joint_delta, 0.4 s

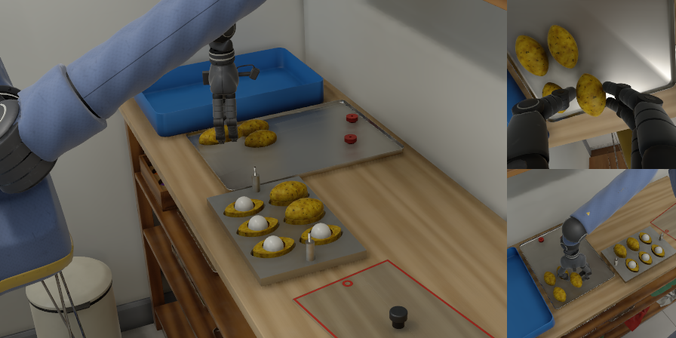R joints 120 13 -113 113 -64 21 -51, 642 69 75, 0 1 -100, -51 -86 -1, 46, tips 0 -37 176, 15 28 178, -15 36 178. Torso joints 536. Base. Camera -160 -1623 958, 40 79 -47, 87 -48 -6

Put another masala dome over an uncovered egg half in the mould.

R539589482554489514453485t500504499i500496499m500496499 B500500500
